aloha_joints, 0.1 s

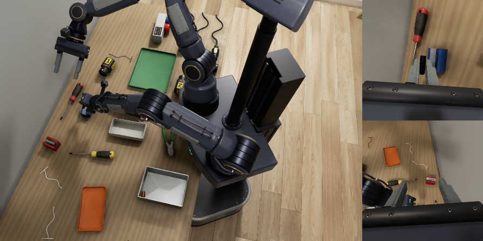R joints 47 23 34 85 21 52 85, 564 -299 355, 51 60 -62, 83 -54 17, 64. L joints -44 83 -5 61 -18 5 117, 551 -322 93, 44 -56 -70, -68 29 -67, 11. Torso joints 579. Base. Camera 415 501 1290, -18 -44 -88, -95 32 4
[-0.767, 1.451, -0.081, 1.061, -0.320, 0.083, 2.035, 0.10, 0.820, 0.405, 0.599, 1.487, 0.365, 0.909, 1.481, 0.58, 0.579, 0.000, 0.000, 0.000]

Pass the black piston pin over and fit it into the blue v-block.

[-0.768, 1.460, -0.087, 1.055, -0.316, 0.076, 2.038, 0.00, 0.820, 0.405, 0.599, 1.487, 0.366, 0.910, 1.481, 0.58, 0.579, 0.000, 0.000, 0.000]
